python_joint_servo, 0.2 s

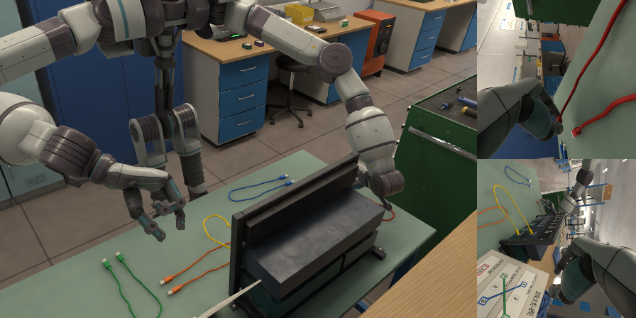R joints 48 79 -45 107 116 -34 -102, 671 -401 1126, 76 4 -64, -1 100 5, 13, tips 21 34 153, 23 82 155, 9 54 92. L joints 83 27 -131 47 -65 111 -64, 552 382 812, -72 -35 -59, 48 -87 -7, 0, tips 20 -42 153, 25 -71 156, 9 -54 79. Torso joints 564. Base. Camera 1205 -675 1710, -63 54 -57, 63 78 4
right.servo_j([0.835, 1.381, -0.792, 1.868, 2.026, -0.588, -1.785])
right.gripper.move(0.013)
right.move_thumb(0.021, 0.034, 0.153)
right.move_index(0.023, 0.082, 0.155)
right.move_middle(0.009, 0.054, 0.092)
left.servo_j([1.454, 0.470, -2.288, 0.819, -1.126, 1.945, -1.115])
left.gripper.move(0.000)
left.move_thumb(0.020, -0.042, 0.153)
left.move_index(0.025, -0.071, 0.156)
left.move_middle(0.009, -0.054, 0.079)
torso.move(0.564)
base.move(0.000, 0.000, 0.000)

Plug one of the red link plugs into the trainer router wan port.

left.servo_j([1.460, 0.526, -2.237, 0.818, -0.942, 1.968, -0.946])
left.move_thumb(0.022, -0.056, 0.149)
left.move_index(0.027, -0.056, 0.151)
left.move_middle(0.009, -0.056, 0.079)
